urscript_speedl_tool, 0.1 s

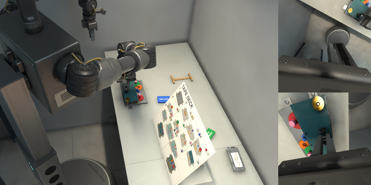R -65 1173 1173, 0 100 1, -98 1 -18, 11. L -256 916 1321, 0 100 0, 39 0 -92, 19. Base. Camera 1231, 1 72 70, 100 -1 0

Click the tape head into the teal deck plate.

speedl(in_tool([-0.001, 0.000, 0.021, 0.00, 0.00, 0.00]), a=5) # right
rq_move(255) # right
speedl(in_tool([0.000, 0.000, 0.000, 0.00, 0.00, 0.00]), a=5) # left
rq_move(212) # left
set_base([0.000, 0.000, 0.00])
